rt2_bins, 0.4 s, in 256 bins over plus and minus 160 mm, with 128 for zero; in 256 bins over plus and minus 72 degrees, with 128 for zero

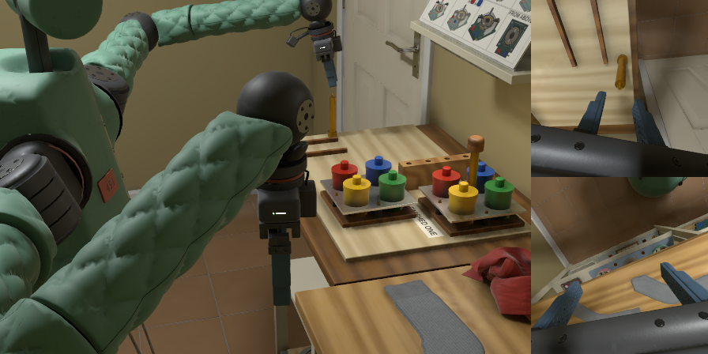R 447 -423 1125, 0 0 -100, 0 100 0, 110. L 624 695 1016, 22 -4 -98, 15 99 -1, 38. Base. Camera 436 -1180 1603, 0 91 -42, 100 -1 -4

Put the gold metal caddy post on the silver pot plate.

0 128 128 128 128 128 128 0 128 127 77 128 128 128 167 128 128 128
